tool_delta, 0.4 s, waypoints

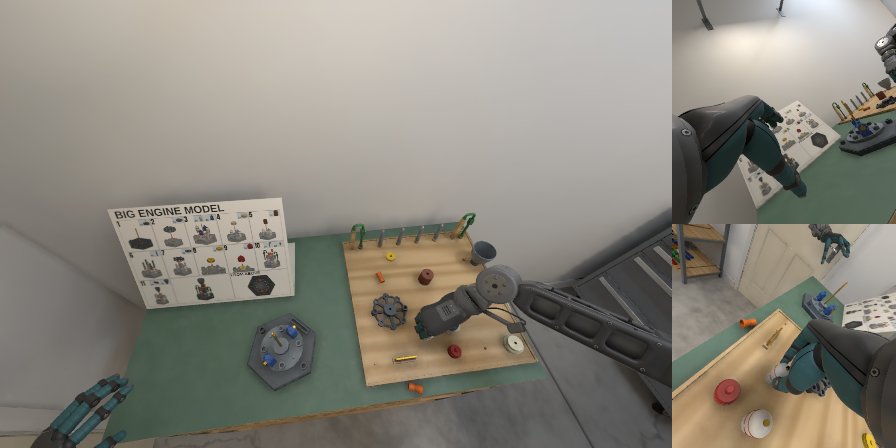R 237 670 181, 0 100 1, -96 0 -30, 11, tips 15 27 125, 15 63 126, 7 43 74, -10 40 66. L -390 571 16, 34 64 68, -27 76 -58, 96, tips 15 12 123, 21 -106 124, 4 -106 125, -13 -107 122. Base. Camera 721, 0 78 62, 100 0 0

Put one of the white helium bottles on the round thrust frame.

R500501492500500500489t501514496i502486495m500500496r500500497 L500500500 B500500500
